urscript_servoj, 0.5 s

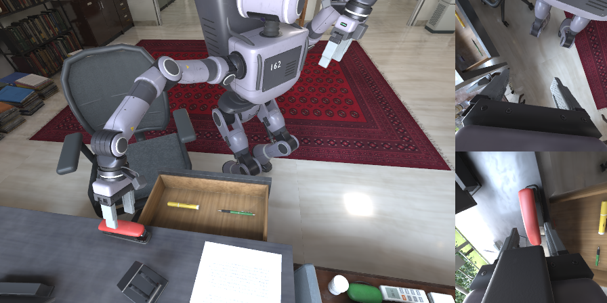R joints -28 116 -17 42 -39 56 -87, 355 -815 206, 26 -32 -91, -54 73 -41, 54. L joints 139 -12 -115 43 -21 104 -118, 393 -61 426, -15 -15 -98, -15 98 -12, 86. Torso joints 198. Camera 767 -731 735, -58 39 -72, 59 81 -4
servoj([-0.4821, 2.0268, -0.3003, 0.7283, -0.6854, 0.9823, -1.5153]) # right
rq_move(109) # right
servoj([2.4317, -0.2010, -2.0068, 0.7420, -0.3602, 1.8197, -2.0581]) # left
rq_move(22) # left
set_torso([0.198])

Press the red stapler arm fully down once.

servoj([-0.7533, 1.9833, -0.1124, 0.5852, -0.6108, 0.9680, -1.5872]) # right
servoj([2.3528, -0.0993, -1.9676, 0.9052, -0.2340, 1.6334, -1.8590]) # left
